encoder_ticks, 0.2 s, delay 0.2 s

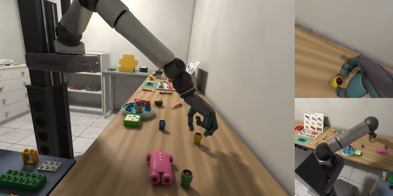R joints 40 74 38 69 93 -22 -124, 708 -206 859, 0 0 -100, 95 -30 0, 35, tips 15 21 125, 24 71 126, 6 72 126, -10 40 66, -22 39 60. Torso joints 770. Base. Camera 598 -725 1116, -16 94 -29, 98 18 6
2503,2891,2477,2831,3105,1794,639,35,15,21,125,24,71,126,6,72,126,-10,40,66,-22,39,60,770,0,0,2048

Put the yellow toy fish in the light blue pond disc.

2489,2918,2457,2814,3077,1812,670,20,15,28,125,24,62,126,6,62,126,-10,40,66,-21,39,60,770,0,0,2048
